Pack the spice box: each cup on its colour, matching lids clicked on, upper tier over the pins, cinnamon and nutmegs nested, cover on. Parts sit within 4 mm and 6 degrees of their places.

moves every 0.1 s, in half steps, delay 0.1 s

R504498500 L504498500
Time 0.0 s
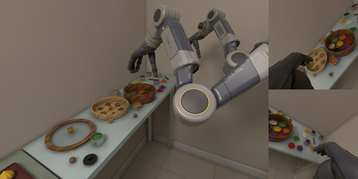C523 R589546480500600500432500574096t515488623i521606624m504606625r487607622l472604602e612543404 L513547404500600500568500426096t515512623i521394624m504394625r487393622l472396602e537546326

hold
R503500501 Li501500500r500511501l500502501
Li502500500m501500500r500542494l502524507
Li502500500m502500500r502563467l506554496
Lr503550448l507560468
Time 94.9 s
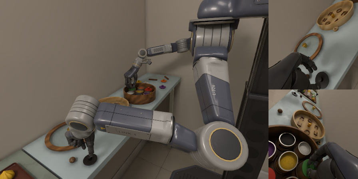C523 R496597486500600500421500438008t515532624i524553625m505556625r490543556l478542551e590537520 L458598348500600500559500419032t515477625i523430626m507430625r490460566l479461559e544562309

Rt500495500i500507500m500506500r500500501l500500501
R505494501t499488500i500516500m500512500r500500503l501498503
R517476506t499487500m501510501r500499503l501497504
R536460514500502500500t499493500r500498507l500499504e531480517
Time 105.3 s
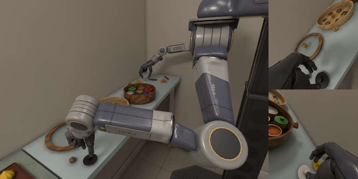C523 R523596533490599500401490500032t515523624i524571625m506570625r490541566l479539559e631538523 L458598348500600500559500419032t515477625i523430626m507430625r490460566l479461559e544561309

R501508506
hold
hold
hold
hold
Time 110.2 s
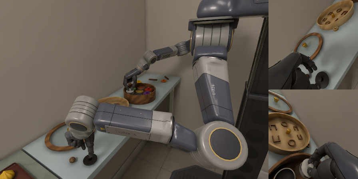C523 R493593471489599500401489501006t515535624i523556625m507556625r489543556l478541551e589541517 L457598348500600500559500419032t515477625i523430626m507430625r490460566l479461559e544561309

hold
R501500502
R503504501502502499500
R504508502
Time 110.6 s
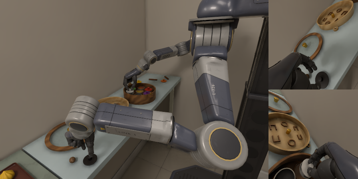C523 R493593471489599500401489501006t515535624i523556625m507556625r489543556l478541551e589541517 L457598348500600500559500419032t515477625i523430626m507430625r490460566l479461559e544561309

R503510501
R503510501
R503510498
R504510500
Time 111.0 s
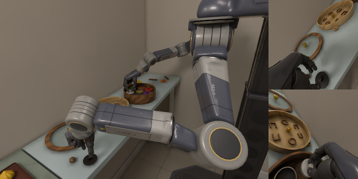C523 R493596471490599501401490501006t515535624i523556625m507556625r489543556l478541551e588543517 L457598348500600500559500419032t515477625i523430626m507430625r490460566l479461559e544561309

R503510501
R503516501
R503520501
R503524501
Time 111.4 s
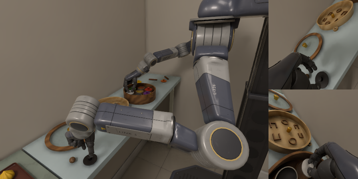C523 R493596471489599501401489501006t515535624i523556625m507556625r489543556l478541551e589544516 L458598348500600500559500419032t515477625i523430626m507430625r490460566l479461559e544561309

R504528502
R504532502
R503538501501500497500
R501542502
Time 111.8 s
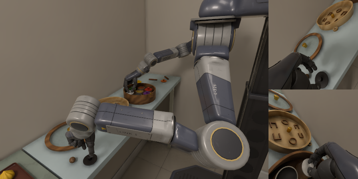C523 R493596471489599501401489501006t515536624i523557625m507557625r489543556l478541551e589544516 L458598348500600500559500419032t515477625i523430626m507430625r490460566l479461559e544561309

R499502503500500500500
hold
R498504501500500500500t502520492
R504504502
